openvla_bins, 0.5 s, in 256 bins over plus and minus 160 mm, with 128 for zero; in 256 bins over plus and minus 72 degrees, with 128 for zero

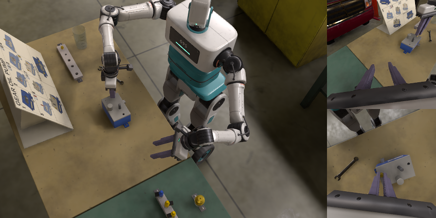R -245 -73 1794, -7 53 84, 2 85 -53, 12. L -34 171 1557, -74 26 63, 16 -83 53, 50. Base. Camera 2564, 6 -53 -85

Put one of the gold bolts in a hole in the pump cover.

128 132 133 128 128 128 0 128 128 128 128 128 128 100 128 128 128
